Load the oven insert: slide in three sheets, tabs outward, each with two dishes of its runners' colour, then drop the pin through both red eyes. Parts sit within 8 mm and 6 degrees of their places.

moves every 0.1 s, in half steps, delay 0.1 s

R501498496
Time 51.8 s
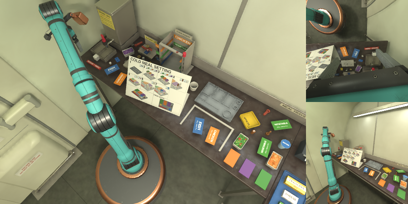C562 R369692445500600500412500547110

B499497500
B496489500
B491478500
B487466500
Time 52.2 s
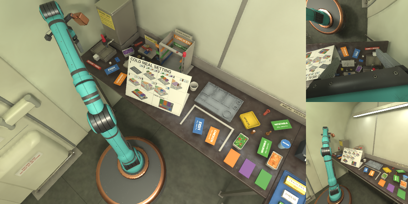C562 R371693444500600500412500547110

B483456500
B480448500
B477442500
B476438500
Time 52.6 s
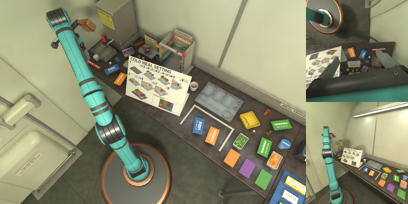C562 R384692428500600500412500547110

B475435500
B474435500
B475436501
B477440501
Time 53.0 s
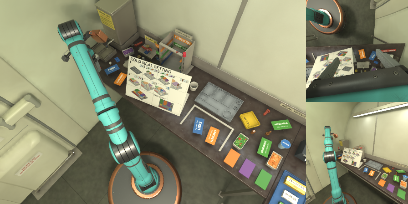C562 R402692407500600500412500547110

B480446500
B482455499
B486464500
B490475500
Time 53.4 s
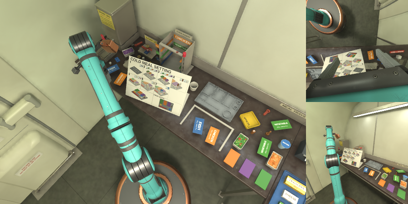C562 R417692390500600500412500547110

B495486500
hold
R499498499
hold
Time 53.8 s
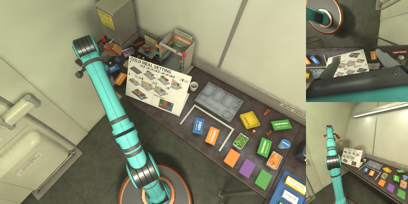C562 R421692386500600500412500547110

hold
hold
hold
hold
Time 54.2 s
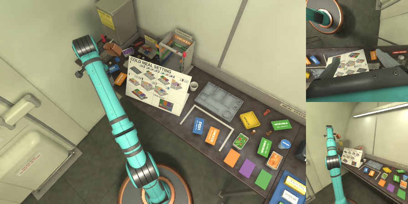C562 R420692386500600500412500547110

R522498493505490507500
R546498490509478514500
R580496485517462523500
R601496485523450528460
R613500493526442534460
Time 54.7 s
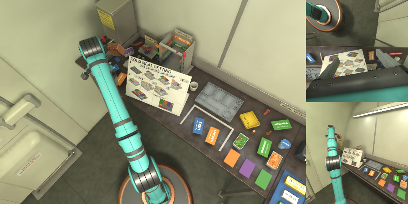C562 R426692385494600504408493537110

R618504506529438536460
R616510523529438536500
R614514537530440535500
R613520557529440534500
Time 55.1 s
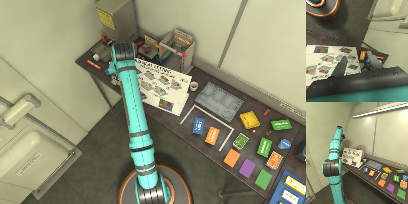C562 R445693386471595512405470501060

R611526577528442535500
R604532597525444532500
R597536610523446531500
R588538618523450528500
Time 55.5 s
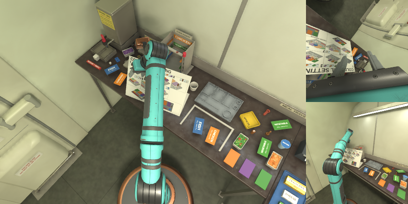C562 R464697397448584512418455464060

R585540621523452528500
R578544614520456526500
R569546606517460523500
R558548594515468519500
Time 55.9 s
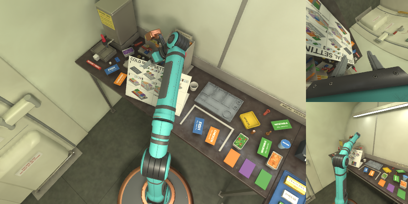C562 R479704418432573505441450437060

R549550583512474516500
R538544566508480512500
R526534549506484508500
R515520529
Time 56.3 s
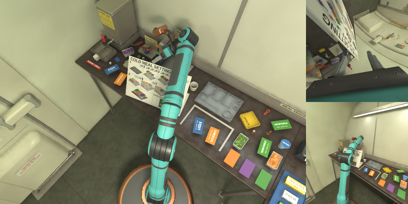C562 R488713433425566498458450425060

R506508511503496503500
hold
hold
hold
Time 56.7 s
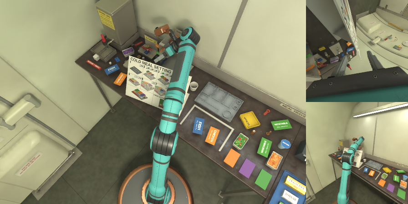C562 R489716437424564496462450422060

hold
hold
R501496496
R501494496
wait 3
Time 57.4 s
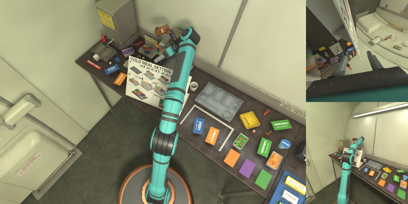C562 R490716437424564496462450422060

R498512490
R495526482
R493540475
R493544472
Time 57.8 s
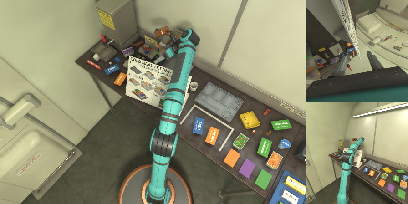C562 R489718435424564496462450422060

R494546473
R494544473
R496538478
R496530480
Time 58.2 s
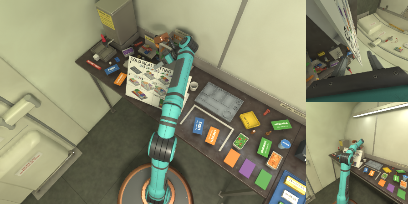C562 R488726431423564496462450422060

R498516487
hold
R500500497
R500498497500500500460
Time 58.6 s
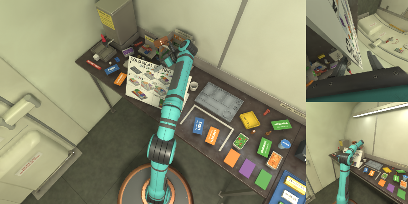C562 R487730430424564496462450422060

R500498497500500500460
R500498497500500500460
R500498497500500500465
hold
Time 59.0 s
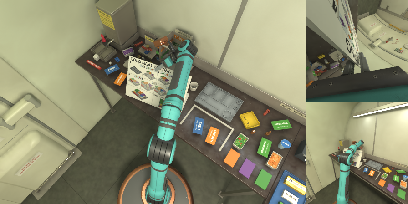C562 R487730430424564496462450422006

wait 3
R500494497
R500490497
R500486497
R501484496
R501484496
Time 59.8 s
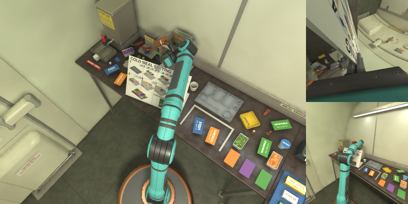C562 R487729430424565496462450422003

R501484499
R501484499
R501484499
R501486496
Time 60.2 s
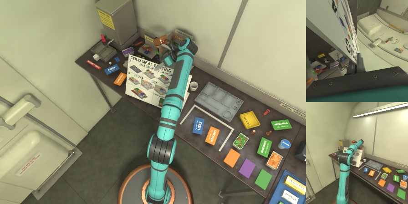C562 R487727430424565496462450422003

R501488496499500501500
hold
hold
hold
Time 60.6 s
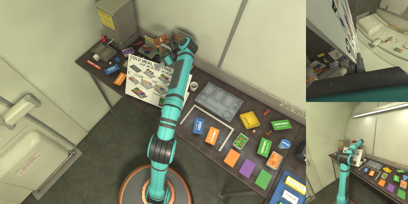C562 R487726430423564496462450422003

hold
R502492483500510500500
R504488469500520500500
R507482450500532500500
R509478441499540499500
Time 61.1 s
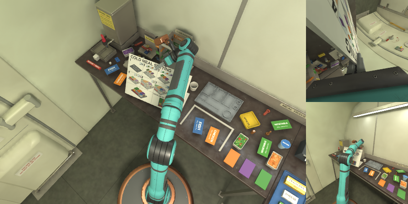C562 R488725428423564500459450424003

R512480438497544500500
R513482440497546500500
R515484441500546500500
R514486445500546500500
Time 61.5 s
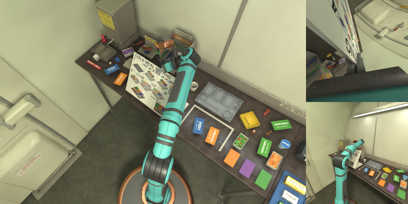C562 R489722419425564518441450437003

R515486447499546499500
R515488449497546500500
R515490452499546499500
R517494454500546500500
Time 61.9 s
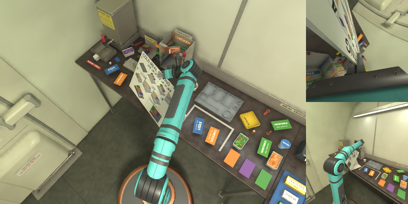C562 R492721410433564538426450455003

R518494455500546500500
R518494455499546501500
R520496456497546500500
R521496455499546499500
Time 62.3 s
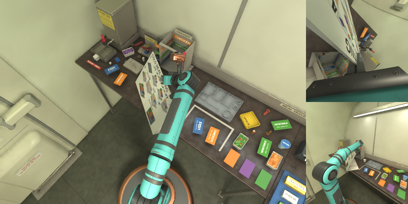C562 R495720403446564555417450477003

R523498456500546500500
R524498455500546500500
R526502456499546501500
R526502456499546501500
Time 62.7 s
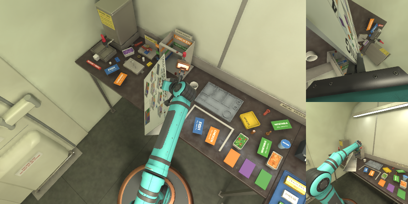C562 R499720396463564567413450500003

R527504457499546501500
R530504457500546500500
R530506457500546500500
R531508458500546500500
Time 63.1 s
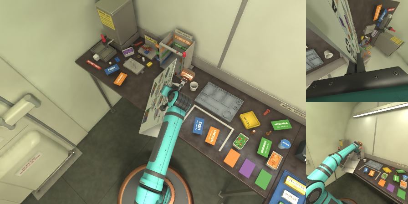C562 R504721389483565574417450524003

R530510460499542501500
R527508463499538501500
R522506472499530501500
R516502476501522501500
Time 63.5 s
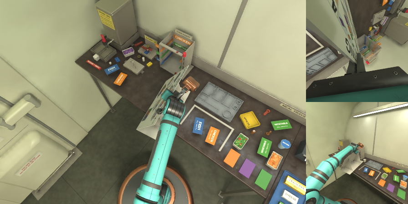C562 R509723383503565576426450545003

R509502487501512501500
hold
hold
hold
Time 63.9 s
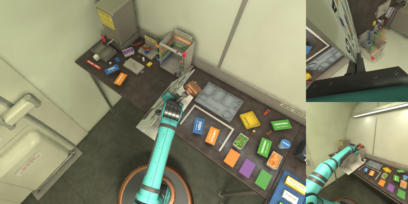C562 R511724380510565576431450552003

hold
hold
R497496497
R497498497
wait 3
R497506497
R497518497
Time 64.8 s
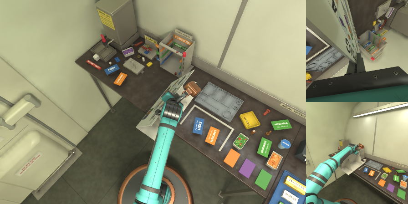C562 R511725380510565576431450552003

R499526499
R499526499
R499516499
hold
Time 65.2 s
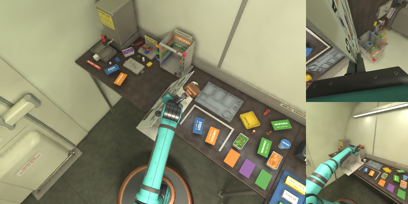C562 R511728380510564576431450552003

hold
R500498497500502500540
R500498497500502500540
R500498497500500500539
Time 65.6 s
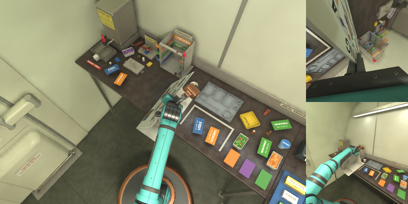C562 R511729380510564576431450552006

hold
hold
hold
R500496497
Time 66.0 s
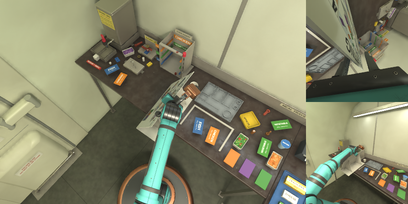C562 R511729380510564576431450552045

R508476491
R519454485
R527428479
R528416477
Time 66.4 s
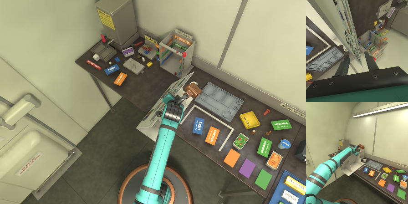C562 R513725379510564576431450552045

R522422482
R513438488
R505464494
hold
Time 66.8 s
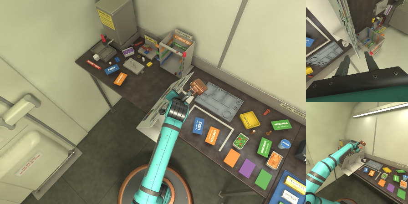C562 R516713376510564576431450552045

R499494499
hold
hold
B500504500
B498514500
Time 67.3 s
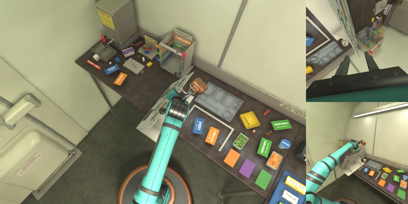C562 R516712376510564576431450552045

B496528500
B494543500
B493554501
B492561501
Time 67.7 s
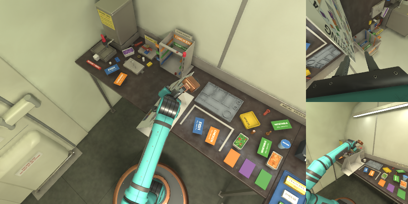C562 R505712381510564576431450552045

B492562501
B493559500
B494552501
B495541501
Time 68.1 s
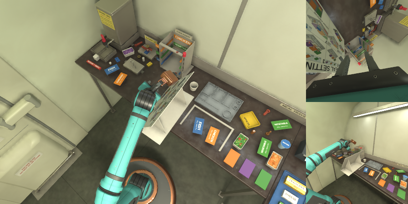C562 R481712390510564576431450552045

B496527500
B498512500
hold
hold
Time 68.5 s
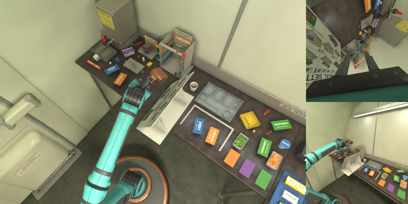C562 R471712393510564576430450552045

hold
hold
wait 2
R480508520500500497500
R459518541498502493500
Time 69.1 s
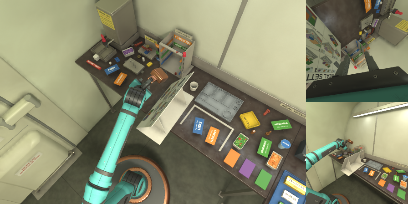C562 R472712393510564576431450552045

R433532569498502490500
R419538586498504487511
R405544598498504487500
R397548607498504485500
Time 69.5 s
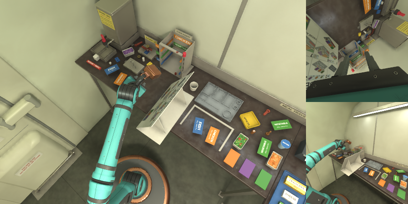C562 R463717402514565575429454553056

R391552612498502485500
R388552615496502483500
R388552615496504483500
R388552615498504485500
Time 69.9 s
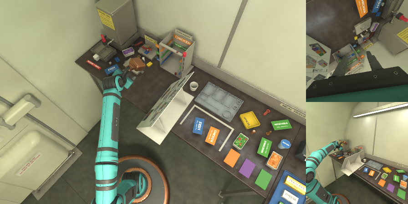C562 R446725421522565573426462556056

R388552615499504483500
R388552615499504483500
R388550615498504485500
R390552616498504485500
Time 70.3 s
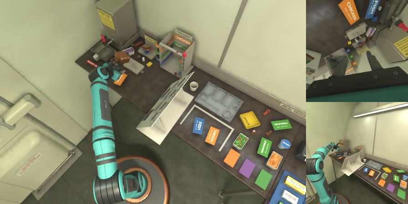C562 R427734440531563571425470559056

R391550614498504485500
R391550614497502482500
R392550613496504483500
R392550613496504483500
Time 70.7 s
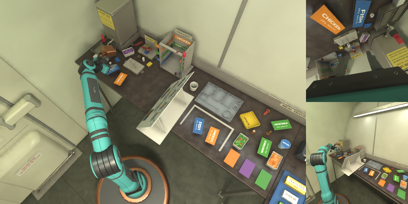C562 R408743460539561569424479561056

R391550614498504485500
R391550614499504483500
R391550614499504483500
R391550614499504483500
